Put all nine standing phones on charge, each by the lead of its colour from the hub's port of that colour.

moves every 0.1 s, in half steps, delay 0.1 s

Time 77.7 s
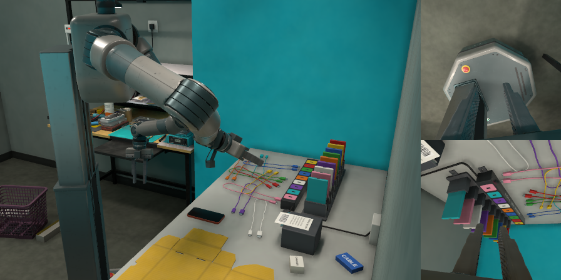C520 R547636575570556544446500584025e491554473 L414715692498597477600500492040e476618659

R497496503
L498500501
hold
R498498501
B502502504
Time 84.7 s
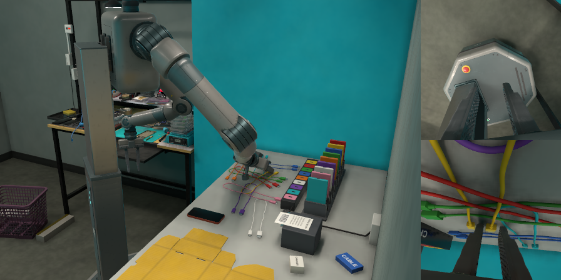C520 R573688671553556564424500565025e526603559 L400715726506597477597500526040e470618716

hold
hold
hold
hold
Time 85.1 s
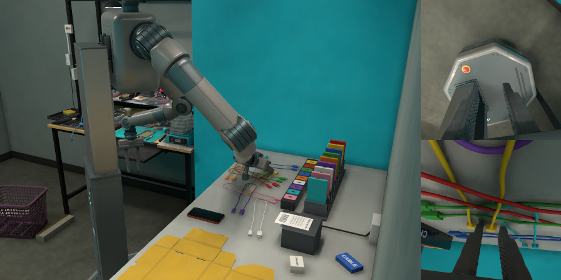C520 R573688671553556564424499565025e526603558 L400715726506597477597500526040e470618716

hold
R498498500498500500475
hold
hold
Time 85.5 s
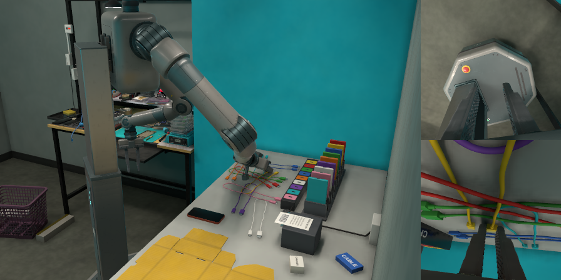C520 R573688671553556563424500565016e526603559 L400715726506597477597500526040e470618716

hold
hold
hold
R498474500500500498500
R495446495
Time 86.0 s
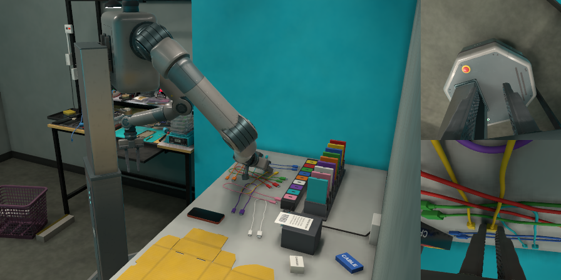C520 R573688671553556563424500565016e526603559 L400715726506597477597500526040e470618716

R491414486495504503500
R482394473490508508500
R475384459482512514500
R466384447476516521500
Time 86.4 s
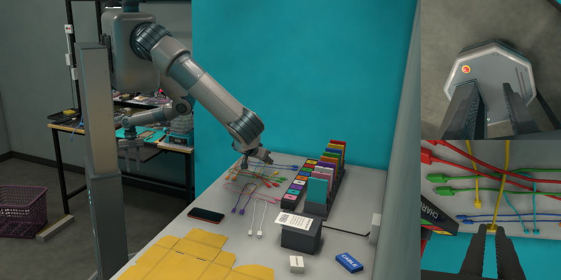C520 R572674668554559560426501567016e531595554 L400715726506597477597500526040e470618716

R461386439473518526500
R456388434472522530500
R454386434472522532500
R454386435471524534500
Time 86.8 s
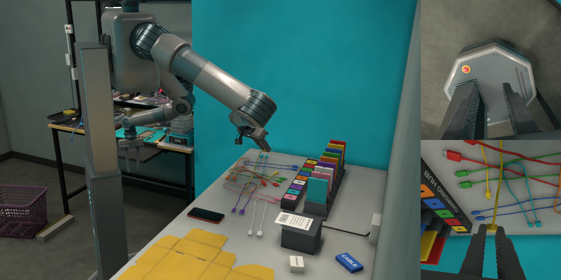C520 R566655658550574544434500575016e539579549 L400715726506597477597500526040e470618716

R457382438473526535500
R460378445476526533500
R462374452478528532500
R465372457480528532500
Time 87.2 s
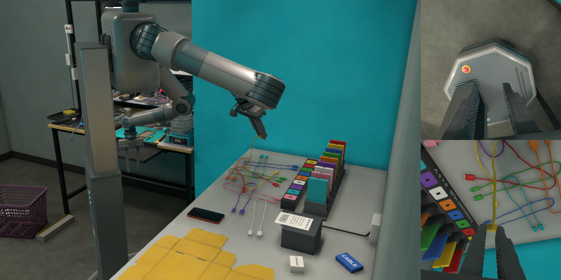C520 R560635648540588526445500584016e545564548 L400715726506597477597500526040e470618716

R467368459482530531500
R470366464485530529500
R471364468485530529500e523414516
R472362473487530528500e520410519
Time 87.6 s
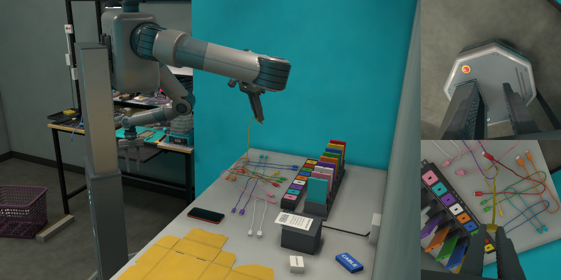C520 R555614641527596512460500592016e549550549 L400715726506597477597500526040e470618716

R475360477489532528500
R476360480491532529500
R476360482493532527500
R476360482495532528500
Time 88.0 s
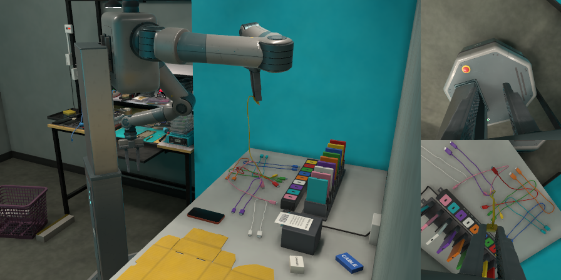C520 R551591636513599502477501597016e552536551 L400715726506597477597500526040e470618716

R477360484496532526500e500426508
R477360486498532526500e493412502
R477360486498532526500e490412500
R477360486500532527500e483410494
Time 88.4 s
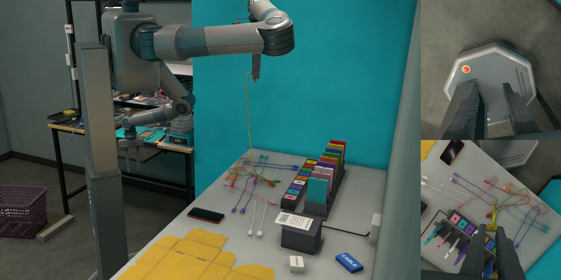C520 R548568633497600500496500600016e552523552 L400715726506597477597500526040e470618716

R476362488502532527500e479414493
R478368489502530525500e481426495
R481386491503526521500e484444498
R485412492502520517500
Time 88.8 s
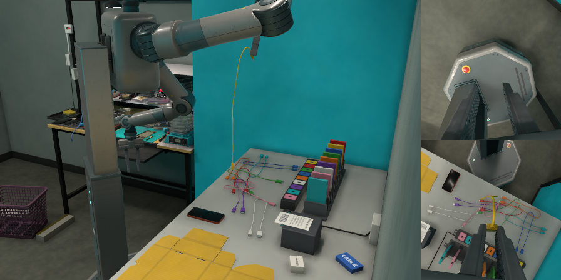C520 R544545631482598502514500599016e548508550 L400715726506597477597500526040e470618716

R488446497
hold
hold
R496496501
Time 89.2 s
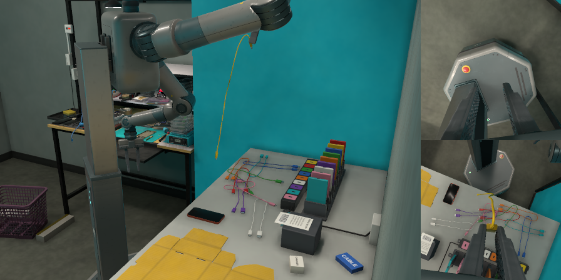C520 R543536630477597504521500598016e547503550 L400715726506597477597500526040e470618716

hold
hold
hold
hold
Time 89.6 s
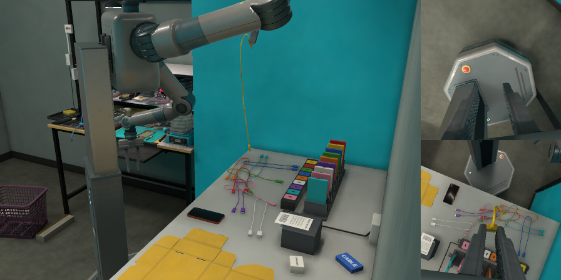C520 R543536630477597504521500598016e547503550 L400715726506597477597500526040e470618716

hold
hold
hold
hold
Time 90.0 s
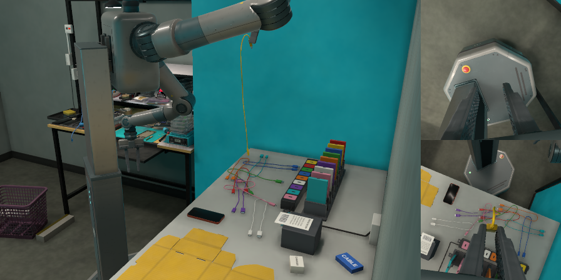C520 R543536630477597504521500598016e547503550 L400715726506597477597500526040e470618716

hold
hold
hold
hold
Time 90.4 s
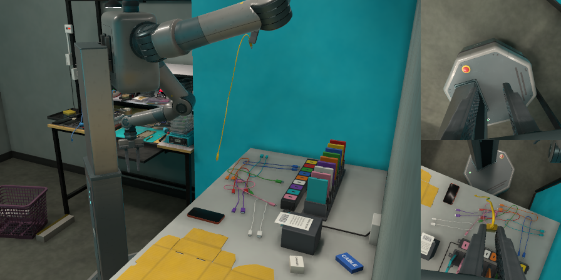C520 R543536630477597504521500598016e547503550 L400715726506597477597500526040e470618716

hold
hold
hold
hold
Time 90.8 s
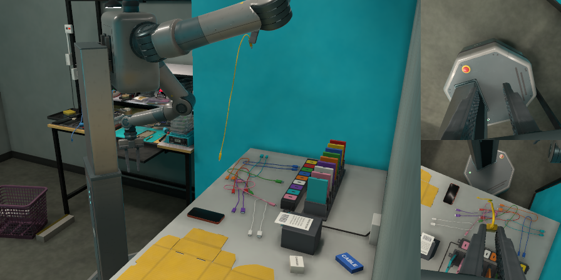C520 R543536630477597504521500598016e547503550 L400715726506597477597500526040e470618716

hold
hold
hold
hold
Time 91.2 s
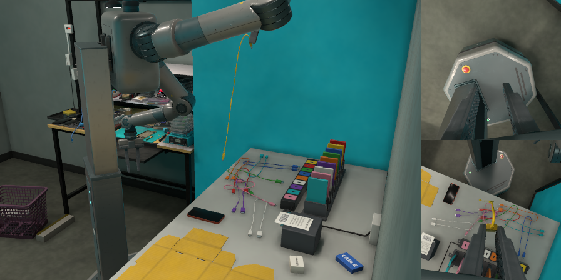C520 R543536630477597504521500598016e547503550 L400715726506597477597500526040e470618716

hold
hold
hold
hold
